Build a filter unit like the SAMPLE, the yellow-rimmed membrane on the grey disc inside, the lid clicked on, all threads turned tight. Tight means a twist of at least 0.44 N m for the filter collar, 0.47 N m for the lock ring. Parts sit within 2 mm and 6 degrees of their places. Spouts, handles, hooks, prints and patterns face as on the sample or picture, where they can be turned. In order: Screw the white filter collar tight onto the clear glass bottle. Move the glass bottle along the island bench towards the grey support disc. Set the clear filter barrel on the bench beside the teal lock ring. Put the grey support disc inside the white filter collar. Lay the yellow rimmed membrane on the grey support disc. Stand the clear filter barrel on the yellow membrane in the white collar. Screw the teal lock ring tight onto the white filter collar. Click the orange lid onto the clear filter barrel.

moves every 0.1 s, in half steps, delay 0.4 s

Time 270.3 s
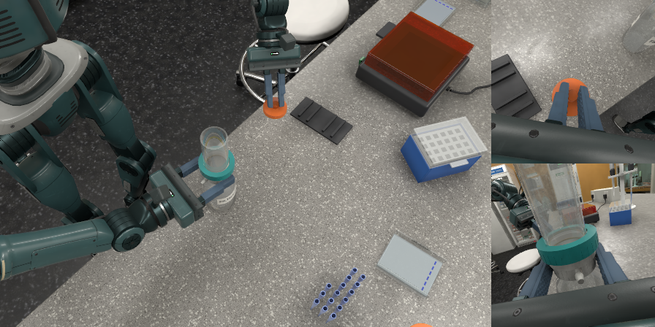C560 R491683346580503560560501420056e390641286 L517690391507575434400501491014e486628493

L476400470501514501500
L467408456500516500500
L456420442499518501500e520466457
L447438431499518501500
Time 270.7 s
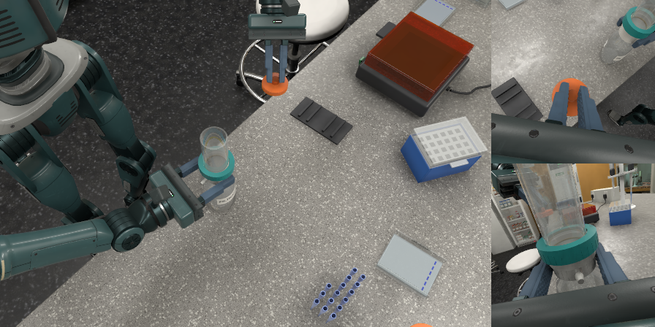C560 R490683346580503560560501420056e390641286 L514667389499575434400501502014e486621494

L442454425500516500500
L436472420500514500500
L436484420499514499500
L449494432499512499500
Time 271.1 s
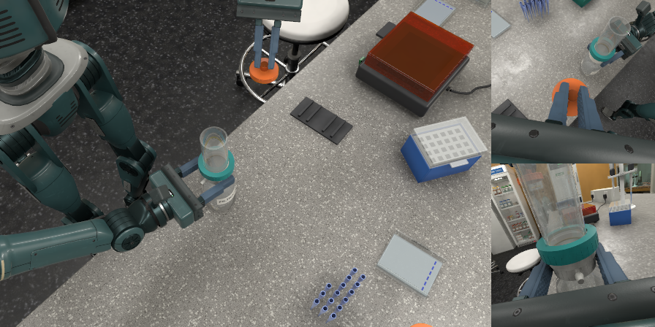C560 R490683346580503560560501420056e390641286 L506648379491575435401500514014e489615487

L462498451499508501500
L480500475
L494502492
hold
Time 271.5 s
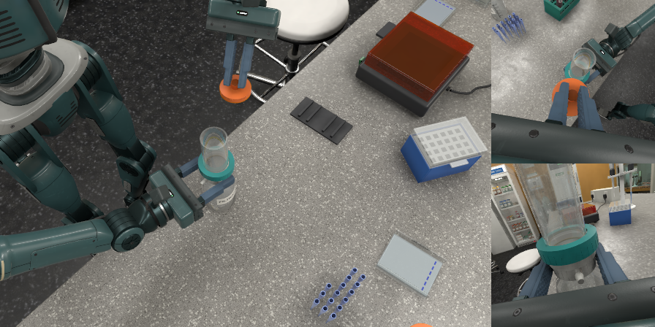C560 R490683346580503560560501420056e390641286 L492642362484576436403501525014e494610473

hold
hold
hold
hold
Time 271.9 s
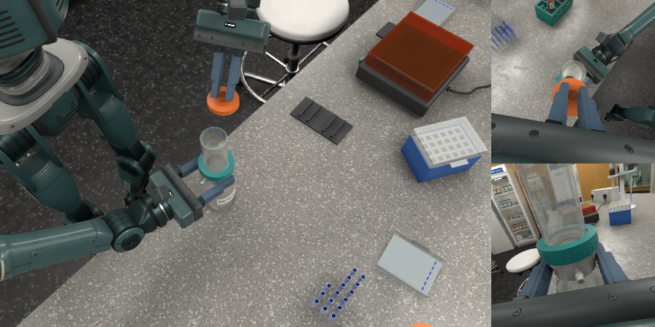C560 R490683346580503560560501420056e390641286 L489642357482575436404500528014e495609466

L500500503
hold
L500500500
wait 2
L494504477
L486506455
L483510443e504490445
L483512446e501488448
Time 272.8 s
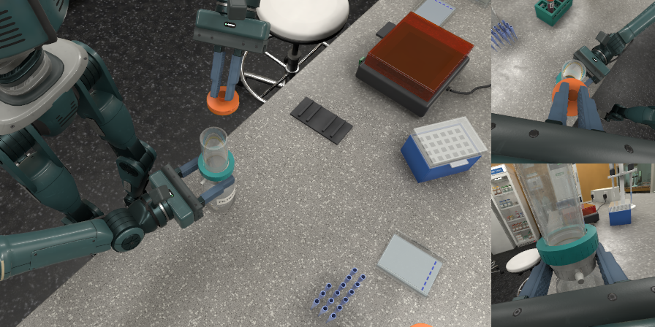C560 R490683346580503560560501420056e390641286 L489643357482575436404500528014e495610466

L487512462e500494463
L494514480e501508482
L500516492e501508493
L500518497e501508499
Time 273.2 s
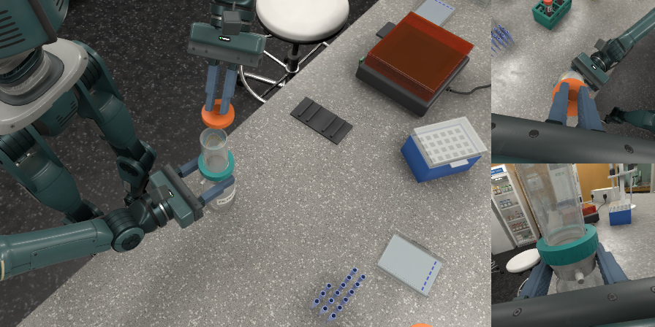C560 R490683346580503560560501420056e390641286 L486644349482575437404500528014e496609459

L500516500
L500516500
L500518500
L500518500
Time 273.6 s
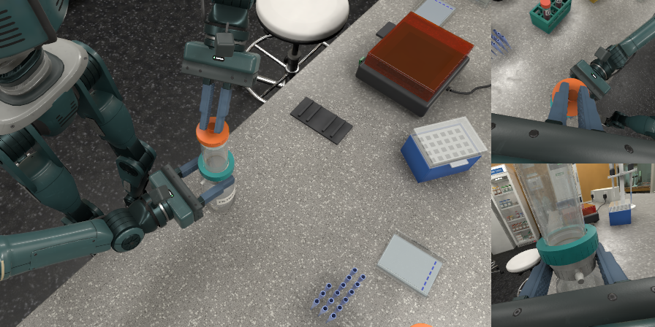C560 R490683346580503560560501420056e390641286 L485647343482575437404500527014e496609453

L499520501
L500518500
hold
hold
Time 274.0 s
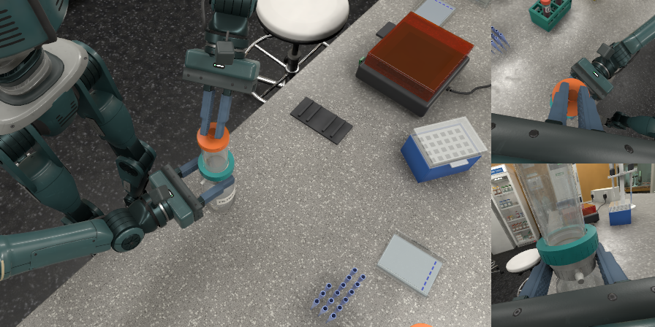C560 R490683346580503560560501420056e390641286 L485650343482575436404500527014e496610453

L500516500504500499500
hold
hold
L500524500
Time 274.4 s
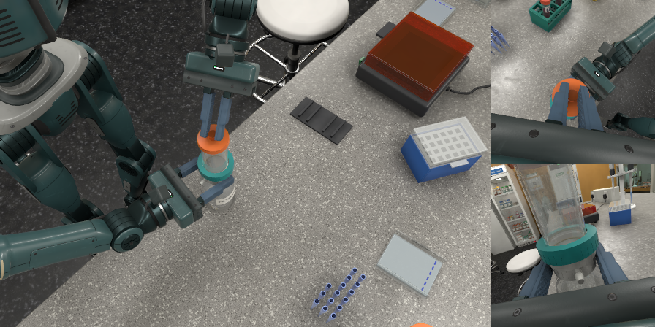C560 R490683346580503560560501420056e390641286 L485652343482574435404500527014e497612454

L500530500
L500536500
L500544500
L500550500
L500556500
hold
L501554501
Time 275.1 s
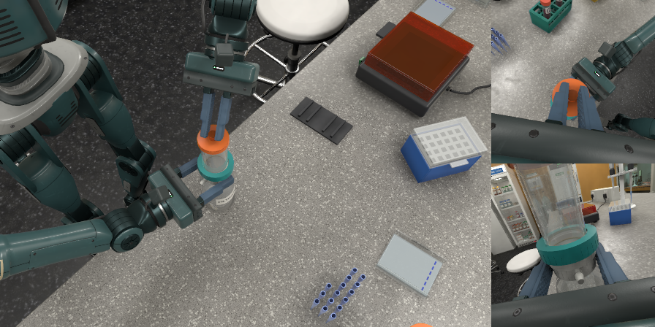C560 R490683346580503560560502420056e390640286 L485652343482573434404501527014e497612454

hold
hold
L501540501
L501526501
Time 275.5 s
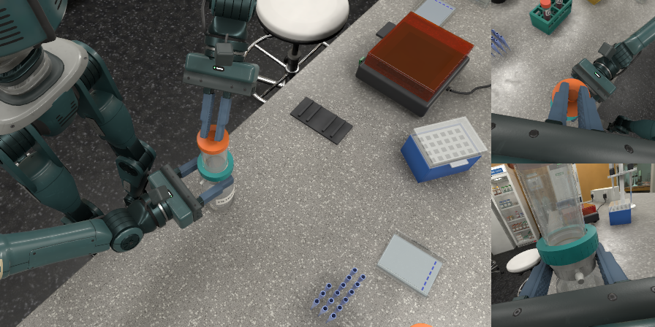C560 R490683346580503560560502420056e390640286 L484652343482572433404502527014e497613455

L500512500
L500502500
L500496500
L500492500
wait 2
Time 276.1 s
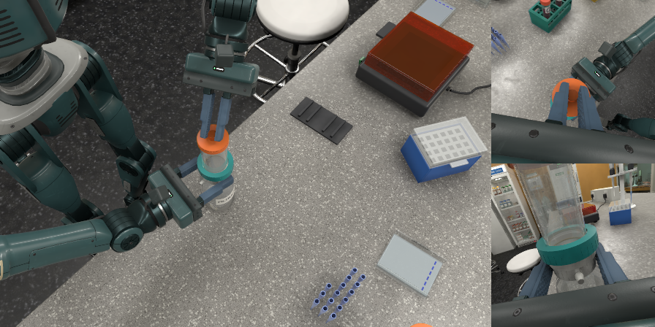C560 R490683346580503560560501420056e389641286 L484652343482574435404501527014e497612454

hold
R500504500 L500494500500500500520
R500502500
L500494500
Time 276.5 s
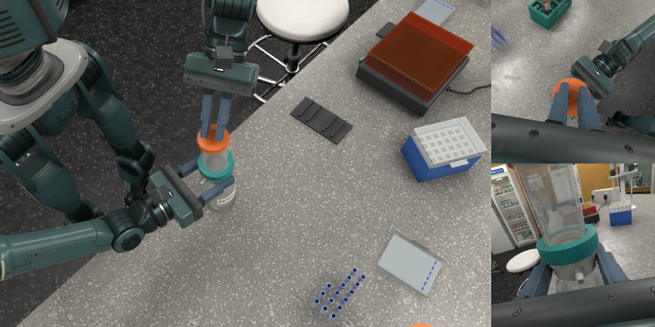C560 R490683346579503561561501420056e390641286 L485652343482575437404500528014e497611453

L500500503
L501488504
R500500500500500500536 L501472507
L504460518
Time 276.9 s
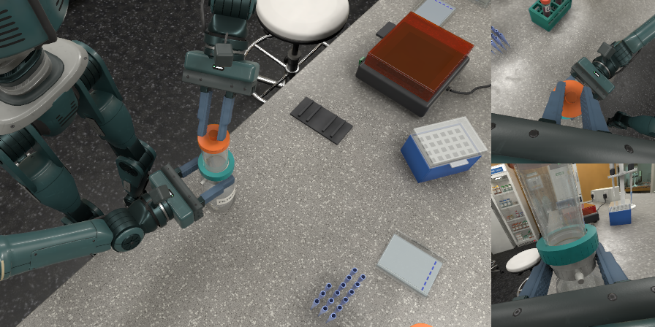C560 R490683346580504560560501420056e390640286 L484651343482575437404501528032e496611453

L509456531
L513452541
L513450544499500501500
L513448544e492478540
